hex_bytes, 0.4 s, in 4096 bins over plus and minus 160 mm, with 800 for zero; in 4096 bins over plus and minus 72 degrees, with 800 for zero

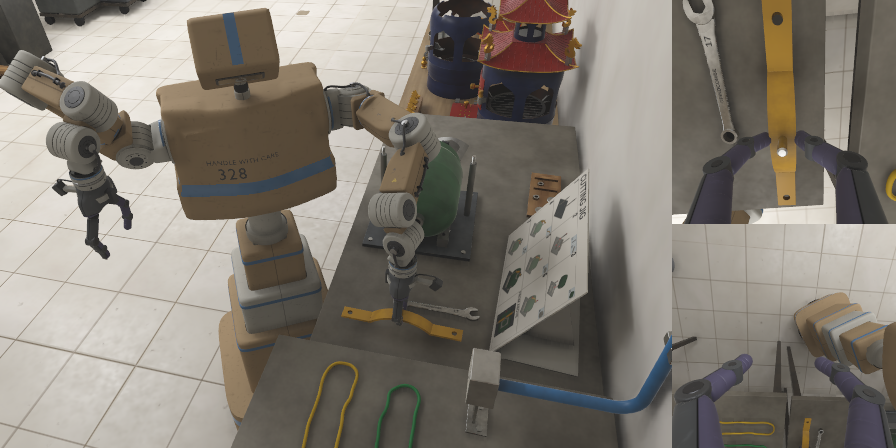R -497 732 830, -1 100 3, 24 -3 97, 69, tips 0 -44 146, 0 43 147. L 96 990 814, 0 100 0, -31 0 -95, 23, tips 0 19 146, 0 -21 146. Base. Camera 1066, -4 65 76, 100 6 0

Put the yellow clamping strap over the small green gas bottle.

80080080080080080072B8008008008008008007D87DA7667FE7F6800EEB800800800800800800800800800
